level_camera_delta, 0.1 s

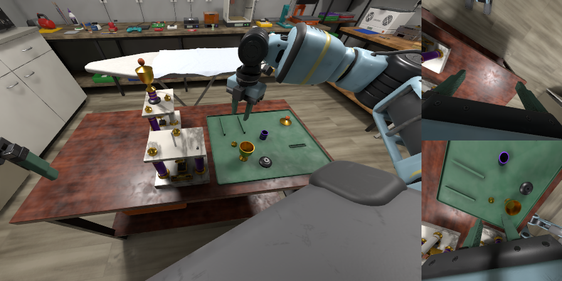R 106 320 404, 0 100 0, 73 0 -69, 41. L -386 266 112, 0 100 0, -90 0 -44, 110. Base. Head -26 49. Camera 512, 0 76 65, 100 0 0

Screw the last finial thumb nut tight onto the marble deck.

R500552500500483500500 L500500500 B500500500
